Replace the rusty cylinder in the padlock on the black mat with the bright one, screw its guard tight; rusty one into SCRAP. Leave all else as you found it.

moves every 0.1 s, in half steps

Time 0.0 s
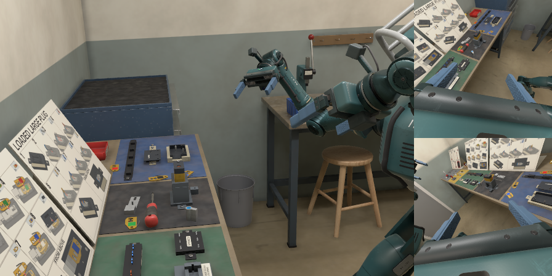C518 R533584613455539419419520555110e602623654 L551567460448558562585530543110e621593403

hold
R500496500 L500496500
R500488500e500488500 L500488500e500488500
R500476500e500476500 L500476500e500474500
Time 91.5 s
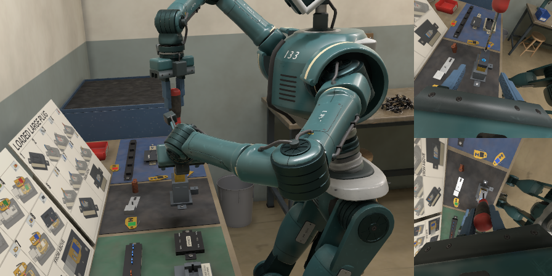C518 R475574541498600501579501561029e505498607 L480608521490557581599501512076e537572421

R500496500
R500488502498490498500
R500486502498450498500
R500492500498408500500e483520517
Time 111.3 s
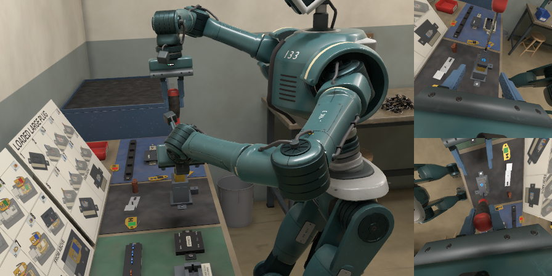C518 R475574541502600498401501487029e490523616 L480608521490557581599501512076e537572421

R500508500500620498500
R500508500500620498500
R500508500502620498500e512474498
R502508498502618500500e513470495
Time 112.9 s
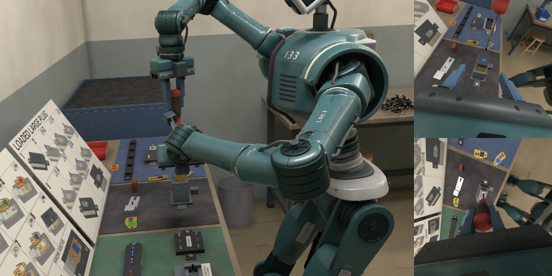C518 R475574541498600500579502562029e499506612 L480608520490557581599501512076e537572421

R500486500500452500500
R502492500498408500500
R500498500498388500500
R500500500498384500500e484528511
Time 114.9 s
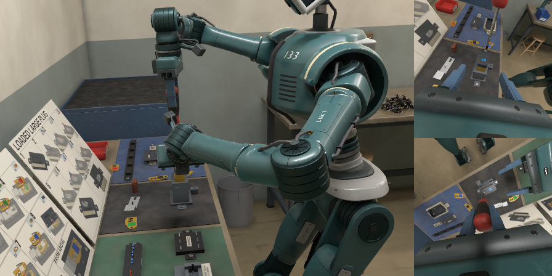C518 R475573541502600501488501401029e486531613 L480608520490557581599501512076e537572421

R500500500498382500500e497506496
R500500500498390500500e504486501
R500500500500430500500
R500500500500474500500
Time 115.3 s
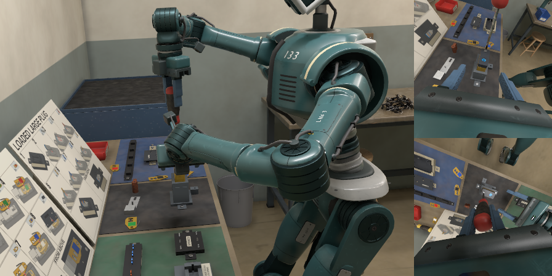C518 R475573541501600502565501424029e487530613 L480608520490557581599501512076e537572421

hold
R500500500
R500500500
R500510500
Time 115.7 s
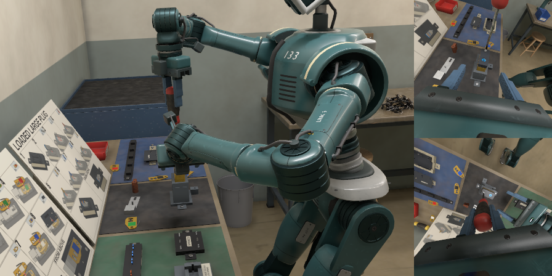C518 R475573541501600502567501426029e486531613 L480608520490557581599501512076e537572421

R500520500500508500500
R500518500500548500500
R500510500502592500500
R500510500502614500500
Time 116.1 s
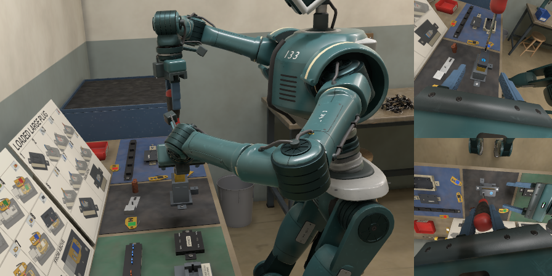C518 R475575541501600502529502404029e487530613 L480608520490557581599501512076e537572421

R500510500502620498500e505486507
R500510502500620498500e508482509
R500510502500620498500e508482509
R500510500502618498500
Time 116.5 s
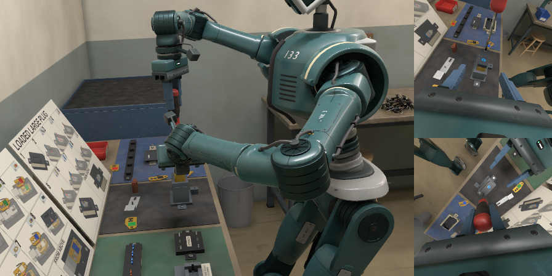C518 R475575541502600500455501411029e488526615 L480608521490557581599501512076e537572421

R502510500502620498500
R502510500502620500500
R502510500502620498500
R500510500502618498500e511476502
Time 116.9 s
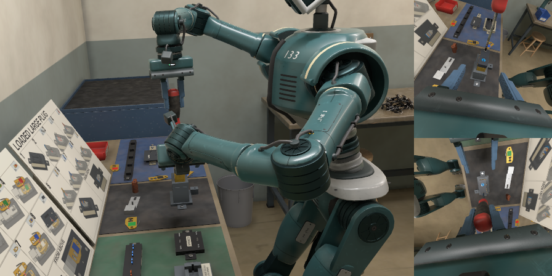C518 R475575541502600498401501487029e490522615 L480608521490557581599501512076e537572421

R502510500502620498500e513472502
R502510500502622498500e512474500
R502510500502616498500e512476498
R502510500502590498500
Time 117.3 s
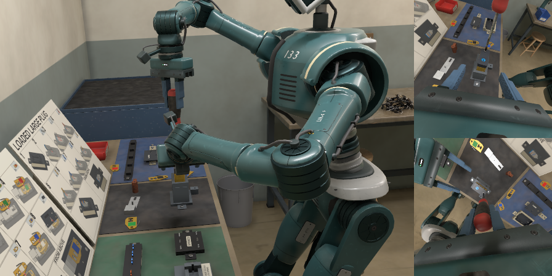C518 R475575541500600497418501557029e493516616 L480608521490557581599501512076e537571421

R502510500500562498500
R502510500500546498500
R498500500500500500500
hold
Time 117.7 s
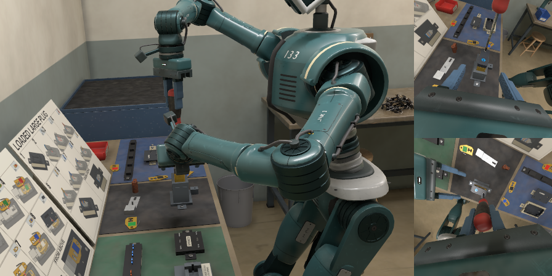C518 R475575541499600497435501576029e494514615 L480608521490557581599501512076e537572421

hold
hold
hold
R500498500
R498484500498502498500
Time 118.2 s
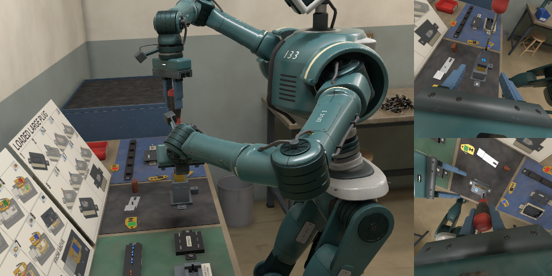C518 R475575541499600497433502574029e494515616 L480608520490557581599501512076e537571421

R496472501491506498500 L500498500500500500497
R491476504474516493500 L497480494498500500500
R483488507457528488500 L494456489496500499496
R478494512448534483500 L491430485494500499500
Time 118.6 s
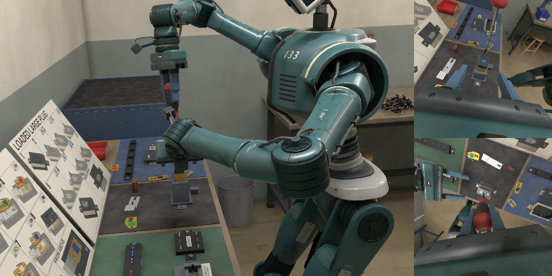C518 R473570542503598479442519579029e495518625 L479603519490558581599501512069e536569420

R476494513443536480500 L490412480492500500495
R476490513442536474500 L488400478492500500500
R476490515444534472500e529562580 L485398485493502497496
R476490515446530472500 L480398502493502497500
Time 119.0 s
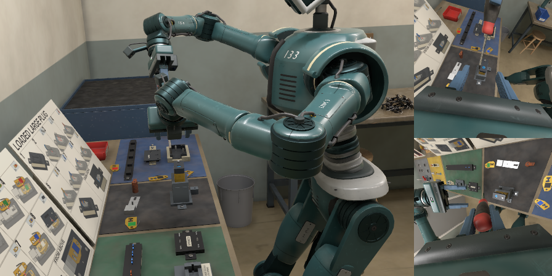C518 R468569545508579440470560574029e499531644 L476583515490563577599500512060e534560420

R478490512452526472500 L477402519496500499497
R481490510463520478500 L475404537498500500500e449450532
R487492509475514486500 L473418550
R494496503486506492500 L475462564
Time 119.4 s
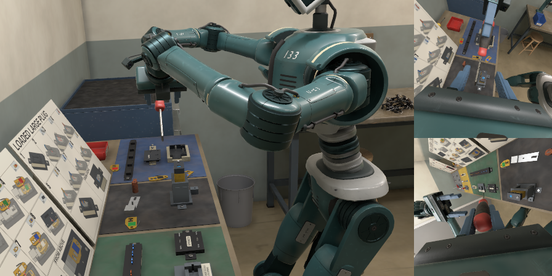C518 R464567547508558419492582557029e504541652 L470563522491565575599500512057e523551427

L482506567
R500500498500500500500 L488526555
L493524536500500500497
L497514519
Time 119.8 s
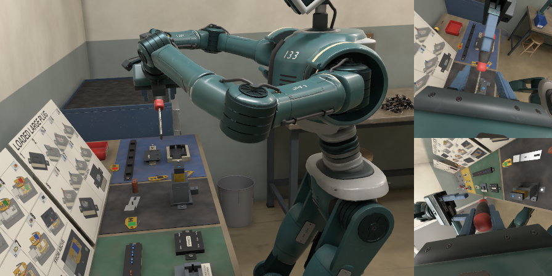C518 R464567547508556418493583556029e504542653 L468566534491565575599500512054e516551434

hold
hold
hold
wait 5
L496516513496500499500
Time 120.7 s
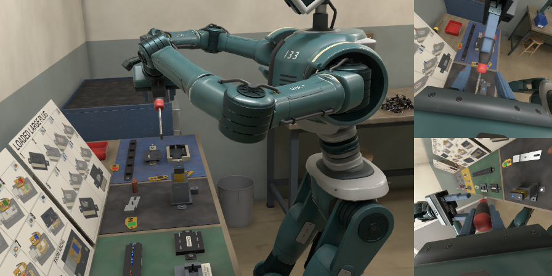C518 R464567547508556418493583556029e504542653 L467566534491565575599500512054e516551434

L493532528490500500500
L494536534
L495528527
L499516515
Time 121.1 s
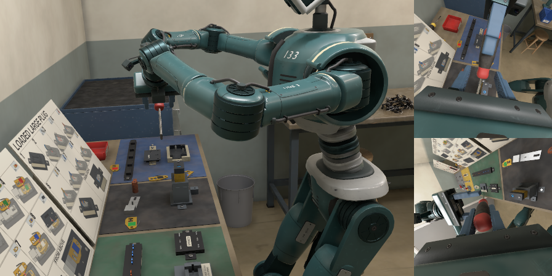C518 R464567547508556418493583556029e504542653 L466573540491569572599501512054e512552439

hold
L500500500
L500500500500500500460
L500500500500500500460
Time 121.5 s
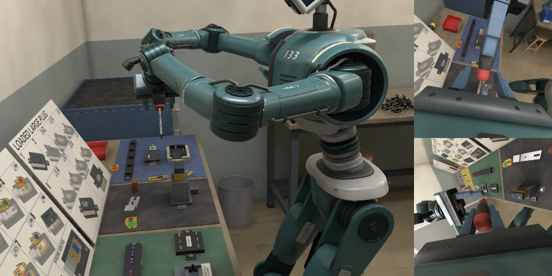C518 R464567547508556418493583556029e504542653 L466574541491568572599501512049e512552439

L500500500500500500460
L500500500500500500460
hold
hold
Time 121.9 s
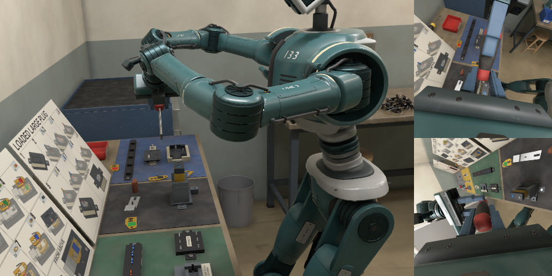C518 R464567547508556418493583556029e504542653 L466574541491568572599501512027e512552439

hold
hold
R500500500500500500529
hold
hold
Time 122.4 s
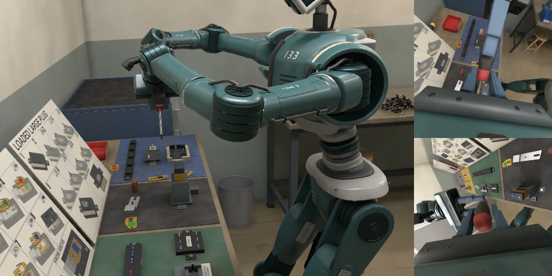C518 R464567547508556418493583556038e504542653 L466574541491568572599501512026e512552439

hold
hold
hold
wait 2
R497486519
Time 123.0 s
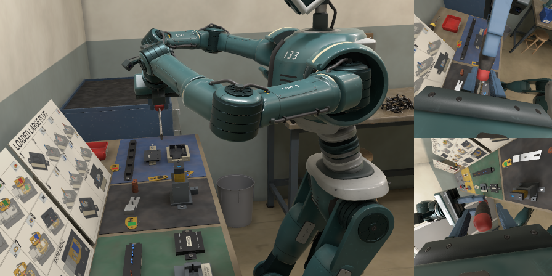C518 R464567547508556418493583556058e504542653 L466574541491568572599501512026e512552439

R496472542500500500507
R495458562
R493452573500500500505 L500500500498498498500
R492448577 L497506496496490491500
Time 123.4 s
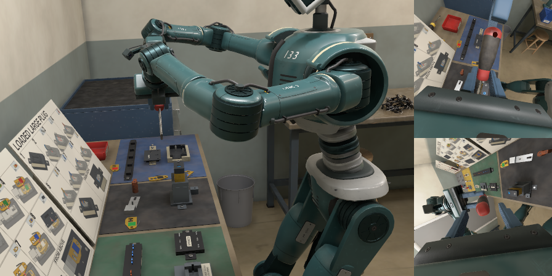C518 R462559559508556418493583556069e510541658 L466574541491569572599500512026e512552439

R493450571 L497514493492480481500
R496462554 L496522489490468469500
R497474537 L495528487487458462500
R497488519 L495532485484454460500
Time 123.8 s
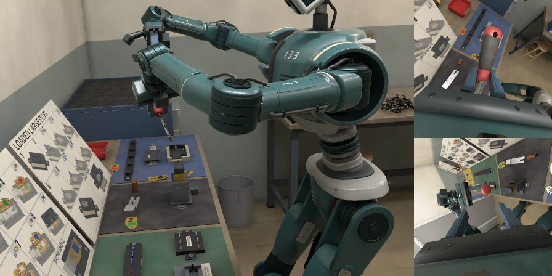C518 R461551570508556418493583556069e514540661 L465577539491574566594485530026e511549440

L495530487484452460500
L495530485485450462500
L495530485485448462500
L495530485485448464500
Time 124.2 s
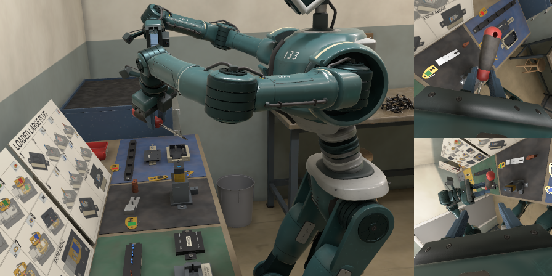C518 R461550572508556418493583556069e514540661 L464584536491584554570467564026e509544443

L495530485483446467500e493472518
L495530485482444471500
L497530484483444473500
L497530484483444475500
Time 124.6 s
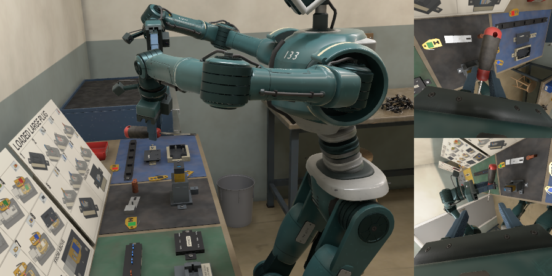C518 R461550572508556418493583556069e514541661 L463592532493592538524465590026e508539447

L495528483483442475500
R500500502 L495528485483440477500
L495528485482440481500
L495528485481440483500
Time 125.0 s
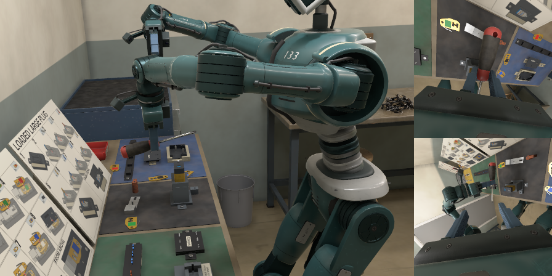C518 R461550572508556418493583556069e514541661 L462597529495597525483474595026e506536452

L495530483481440485500
L495530483481438487500
L495528483482438491500
L495526485480438494500
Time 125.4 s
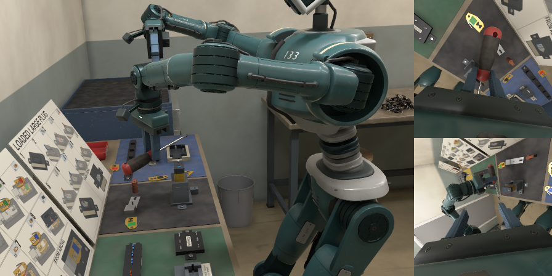C518 R461550572508556418493583556069e514541661 L461604524497600508436492577026e503535458

L497528484481438496500
L495528485481438497500
L495528483480438500500
L495526485480440502500
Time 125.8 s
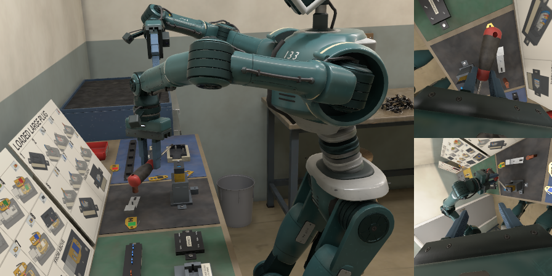C518 R461550572508556418493583556069e514541661 L460610521499600493409502541026e501534465

L495528485478438504500
L497536484478440504500
L497548484481446506500
L498566490489464504500
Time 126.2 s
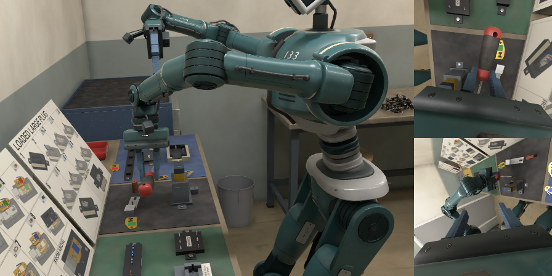C518 R461550572508556418493583556069e514541661 L459618518502597477400501498026e499536473

L497580496494482503500
L500578500
L500568500
L500548500
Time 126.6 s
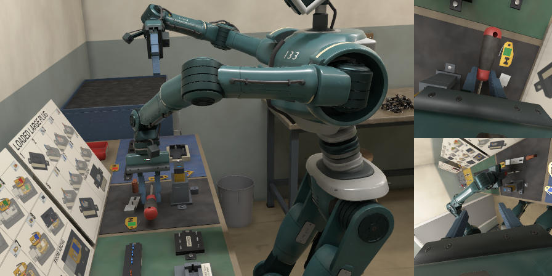C518 R461550572508556418493583556069e514541661 L459634517502597475400500490026e497546477

L500532500
L500514500
hold
hold
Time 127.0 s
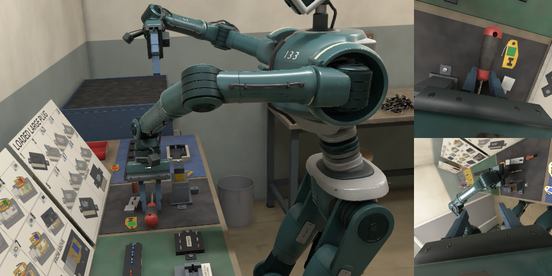C518 R461550572508556418493583556069e514541661 L459638517502597475400500491026e497548477

L500500500500500500522
hold
hold
hold
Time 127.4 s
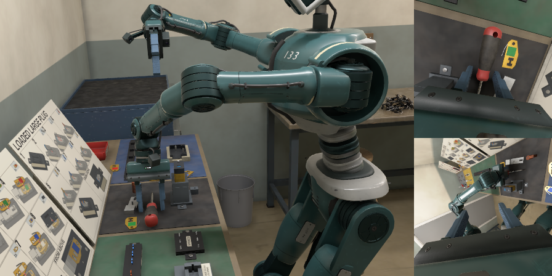C518 R461550572508556418493583556069e514541661 L459638517502597475400500490046e497548477

hold
hold
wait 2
R494508491510504508497e497484496 L500474502e502480502
R486520480521508516490 L501448504e503464495
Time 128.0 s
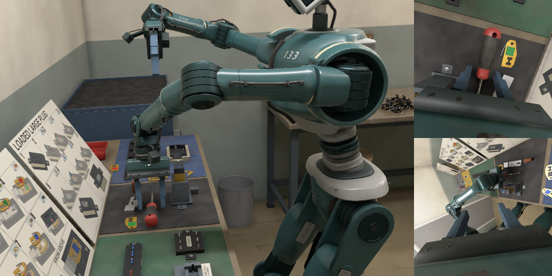C518 R461551571506559419492581558067e514539661 L459636517502597475400500491048e497547477

R480528469533512526500 L505426493e508448480
R473538464542516531492 L512414477
R470542461547520534500 L518404464
R471548463548520536495 L524402453
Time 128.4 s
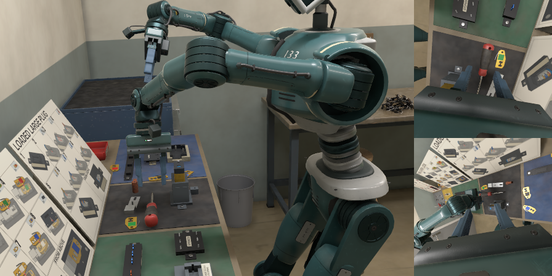C518 R455559563480580444484554583047e510531655 L462616512502597475400499490048e500534470

R471566467545518534500 L525402448
R472588471542516531500 L526404444
R477604476535514524500 L530412435
R484610483526510518500e465498454 L535426426
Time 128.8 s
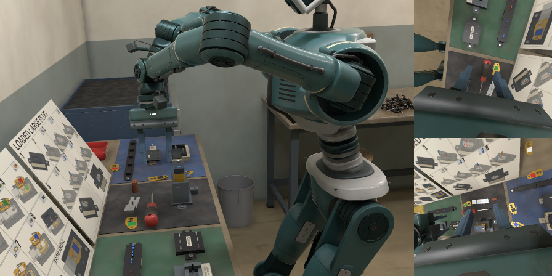C518 R450575558460586469485528595046e502526644 L467598501502597475400499490048e508522456

R488614488521508512500 L539440415
R490610490518506511500 L543456406
R490612490516506511500 L546470400
R490612490516506509500 L548480399e576496420
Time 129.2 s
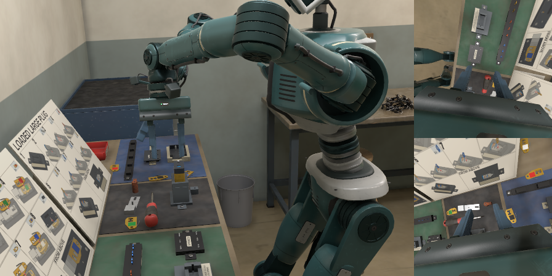C518 R447603555451586484488511599046e494530634 L477587479502597476401499490048e522518439

R492606491516506509500 L545484404e578502428
R492594491514506510500 L540486413e572510438
R495572493511504506500 L532490431
R495546495507502505500 L522494455
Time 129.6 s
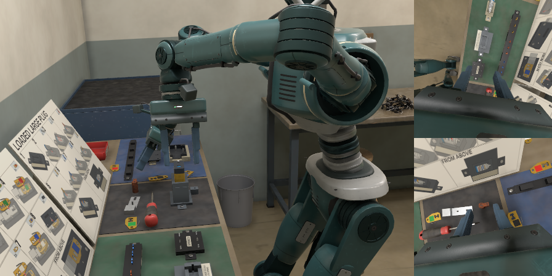C518 R446621553446584494491501600046e487539623 L485585462502597476401500490048e538519425

R498524498 L510496478
L503498493500500500500
hold
hold
R500500500
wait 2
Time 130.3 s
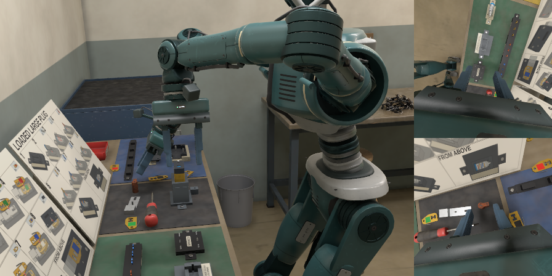C518 R446623553445583495491500600046e486542621 L486584460502597476401500490048e540520423

hold
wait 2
R494514499502498500500
R487530498e495510487
R484538499502498500500
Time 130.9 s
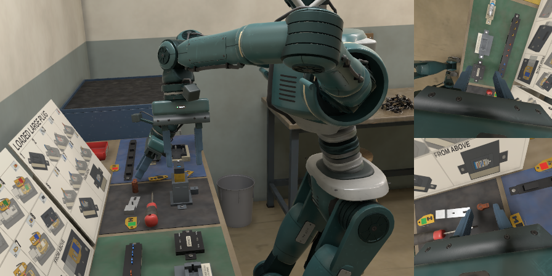C518 R444627553445584495490500600046e486543620 L486585460502597476401500490048e540521423

R484532499500498500500
R484528499
R485522499
hold
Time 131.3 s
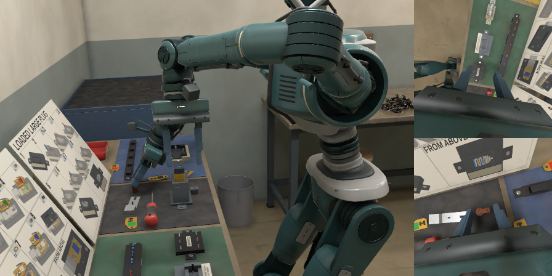C518 R441633553445584495490500599046e485547618 L486584460502597476401500490048e540521423

R498504500
R500500500
R500500500500500500460
R500498500500500500460
R500500500500500500460
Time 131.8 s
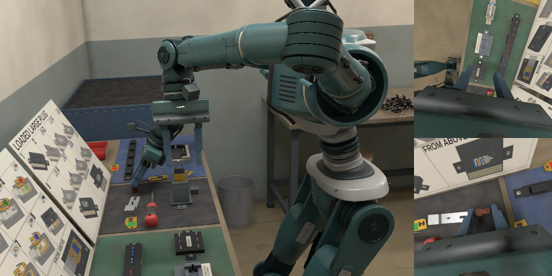C518 R441633553445584495489500599037e485547618 L486584460502597476401500490048e540521423

R500500500500500500467
hold
hold
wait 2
R497476505
